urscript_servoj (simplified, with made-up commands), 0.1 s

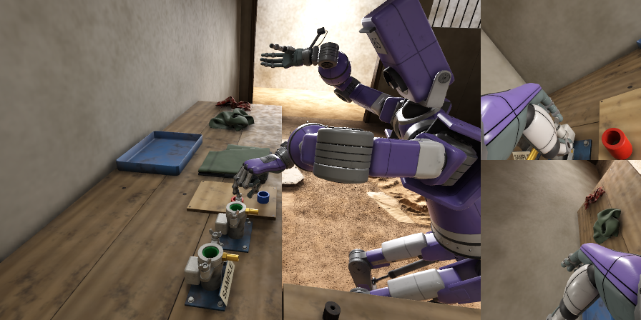R joints 130 53 -58 120 -147 85 -6, 610 -202 453, 89 44 15, 46 -80 -39, 96, tips 15 -12 123, 21 106 124, 4 106 125, -13 107 122. L joints 142 47 -118 128 37 -103 120, 544 241 102, 33 27 -91, -70 -58 -42, 19, tips 15 -24 124, 15 -73 126, 6 -43 74, -10 -40 66. Torso joints 302. Base. Camera 343 879 520, 29 -86 -43, -94 -33 3
right: servoj([2.2621, 0.9266, -1.0170, 2.0902, -2.5690, 1.4904, -0.1030])
right: rq_move(0)
right: set_thumb([0.015, -0.012, 0.123])
right: set_index([0.021, 0.106, 0.124])
right: set_middle([0.004, 0.106, 0.125])
right: set_ring([-0.013, 0.107, 0.122])
left: servoj([2.4857, 0.8130, -2.0567, 2.2316, 0.6537, -1.8042, 2.1025])
left: rq_move(205)
left: set_thumb([0.015, -0.024, 0.124])
left: set_index([0.015, -0.073, 0.126])
left: set_middle([0.006, -0.043, 0.074])
left: set_ring([-0.010, -0.040, 0.066])
set_torso([0.302])
set_base([0.000, 0.000, 0.0000])

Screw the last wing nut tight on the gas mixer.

right: servoj([2.2672, 0.9257, -1.0145, 2.0895, -2.5652, 1.4931, -0.1056])
left: servoj([2.5055, 0.8020, -2.0689, 2.2834, 0.6778, -1.8448, 2.1448])
left: rq_move(209)
left: set_index([0.015, -0.069, 0.125])
left: set_middle([0.006, -0.043, 0.073])
left: set_ring([-0.010, -0.040, 0.065])
set_torso([0.301])
set_base([0.000, 0.000, -0.0002])
